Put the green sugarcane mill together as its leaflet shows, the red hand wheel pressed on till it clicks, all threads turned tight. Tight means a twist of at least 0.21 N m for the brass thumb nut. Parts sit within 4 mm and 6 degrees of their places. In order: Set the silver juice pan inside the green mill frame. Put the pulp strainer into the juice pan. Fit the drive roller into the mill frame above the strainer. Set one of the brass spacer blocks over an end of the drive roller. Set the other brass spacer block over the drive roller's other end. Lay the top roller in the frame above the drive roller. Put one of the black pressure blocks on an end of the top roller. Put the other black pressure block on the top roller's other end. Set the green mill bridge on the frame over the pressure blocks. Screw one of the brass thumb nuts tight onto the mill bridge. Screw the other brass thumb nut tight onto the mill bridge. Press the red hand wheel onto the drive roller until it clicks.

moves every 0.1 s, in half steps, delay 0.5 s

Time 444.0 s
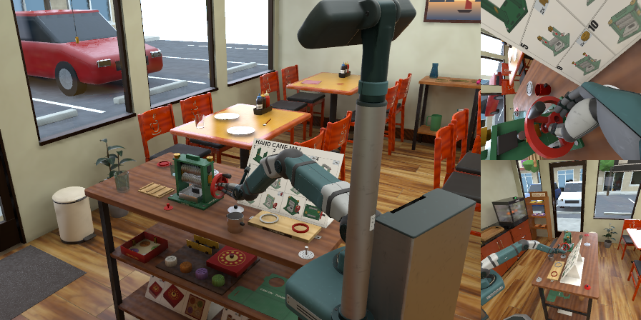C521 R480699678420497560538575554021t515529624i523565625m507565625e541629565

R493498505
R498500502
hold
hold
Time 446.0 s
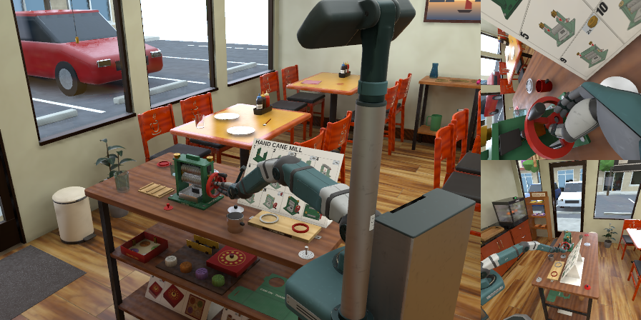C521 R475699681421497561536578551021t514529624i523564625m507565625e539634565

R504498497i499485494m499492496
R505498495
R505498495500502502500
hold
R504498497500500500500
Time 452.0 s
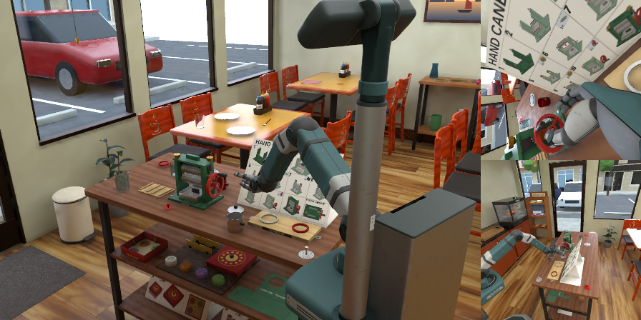C521 R499684665425497566540578548046t515516624i524577625m506578625e549601559

done
